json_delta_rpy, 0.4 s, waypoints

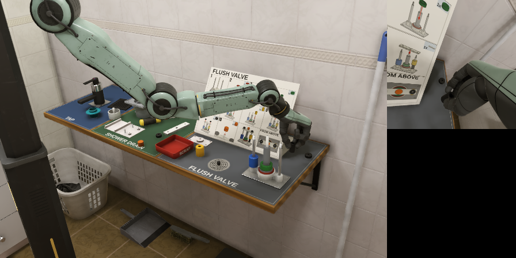R 737 -318 96, 1 0 -100, 97 -24 1, 12, tips 20 39 148, 31 71 149, 8 70 150, -14 49 72. Base. Camera -185 -1135 802, 46 75 -47, 84 -55 -6

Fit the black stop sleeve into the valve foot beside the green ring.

{"arm": {"position": {"x": -49.2, "y": -22.6, "z": 83.9}, "rotation": {"roll": 0.4, "pitch": 0.3, "yaw": -3.7}, "grip": 0.00, "thumb": {"thumb_x": 1.0, "thumb_y": 11.0, "thumb_z": -3.0}, "index": {"index_x": -1.0, "index_y": -5.0, "index_z": -1.0}, "middle": {"middle_x": 0.4, "middle_y": -5.9, "middle_z": -2.1}, "ring": {"ring_x": 0.0, "ring_y": 1.6, "ring_z": -4.0}}}
